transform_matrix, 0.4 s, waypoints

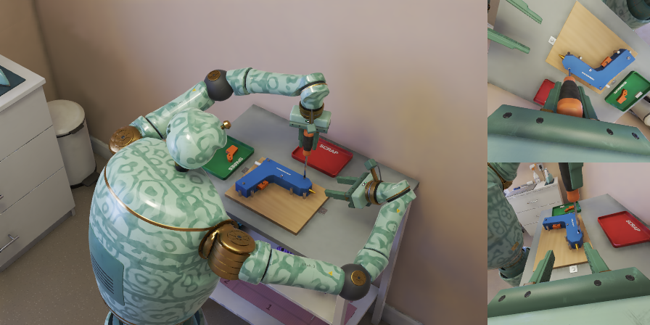R 568 -163 120, -25 88 -41, 96 27 -1, 56. L 569 -36 197, -1 0 -100, -58 82 0, 29. Base. Camera -445 -1040 1514, 43 56 -70, 79 -61 0
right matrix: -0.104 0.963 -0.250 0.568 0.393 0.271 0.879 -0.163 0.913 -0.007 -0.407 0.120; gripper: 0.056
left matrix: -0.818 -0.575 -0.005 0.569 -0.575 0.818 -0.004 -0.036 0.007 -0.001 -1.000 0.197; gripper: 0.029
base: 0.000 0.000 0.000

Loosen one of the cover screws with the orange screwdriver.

right matrix: -0.104 0.963 -0.251 0.568 0.393 0.271 0.879 -0.163 0.914 -0.008 -0.407 0.119
left matrix: 0.012 -1.000 -0.006 0.568 -1.000 -0.012 -0.003 -0.033 0.002 0.006 -1.000 0.192; gripper: 0.000
